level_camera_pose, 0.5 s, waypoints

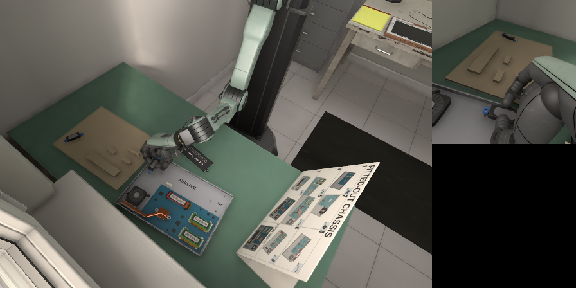R -176 810 451, -26 91 -33, -84 -5 54, 6, tips 22 38 129, 24 72 131, 8 54 76, -13 52 68. Base. Camera 836, 6 82 56, 100 -7 0
R456703363474591467416495554006t500500500i500500500m500500500r500500500 B500500500

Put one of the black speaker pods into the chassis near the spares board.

R456703363474590466417497556000t501506497i501494497
